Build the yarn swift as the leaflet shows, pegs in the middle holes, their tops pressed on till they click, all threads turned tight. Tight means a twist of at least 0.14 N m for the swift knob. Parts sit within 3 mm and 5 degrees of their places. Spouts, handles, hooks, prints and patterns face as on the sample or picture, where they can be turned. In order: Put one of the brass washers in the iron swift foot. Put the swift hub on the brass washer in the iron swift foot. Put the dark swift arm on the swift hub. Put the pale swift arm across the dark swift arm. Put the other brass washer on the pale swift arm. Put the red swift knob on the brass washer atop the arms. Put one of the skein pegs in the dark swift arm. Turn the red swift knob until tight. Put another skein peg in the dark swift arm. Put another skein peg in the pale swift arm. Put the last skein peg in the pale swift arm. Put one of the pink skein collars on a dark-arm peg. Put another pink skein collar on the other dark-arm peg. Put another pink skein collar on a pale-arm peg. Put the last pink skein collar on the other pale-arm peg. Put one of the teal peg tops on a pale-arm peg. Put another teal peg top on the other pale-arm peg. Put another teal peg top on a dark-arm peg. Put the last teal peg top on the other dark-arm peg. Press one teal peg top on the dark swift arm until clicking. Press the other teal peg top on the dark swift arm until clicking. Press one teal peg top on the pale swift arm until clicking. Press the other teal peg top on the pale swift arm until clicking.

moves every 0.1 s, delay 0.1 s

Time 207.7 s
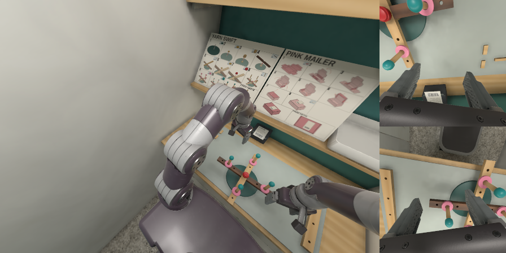C549 R593656269500600501408500540080e568545231 L574655357515599508451500587080e525558314

R500500499
hold
hold
hold
hold
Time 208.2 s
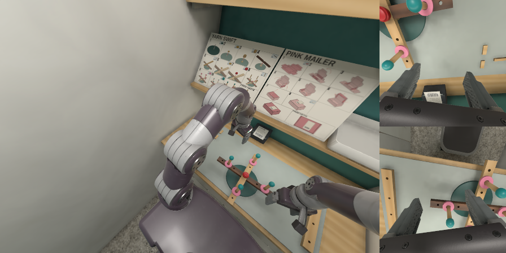C549 R594656269501600501408500539080e568545231 L574655357515599508451500587080e525558314

hold
hold
hold
hold
hold
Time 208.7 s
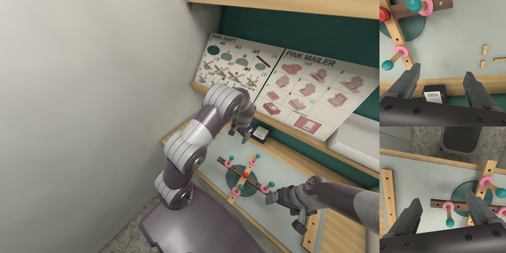C549 R594656269501600501408500539080e568545231 L574656357515599508451500587080e525558314

done
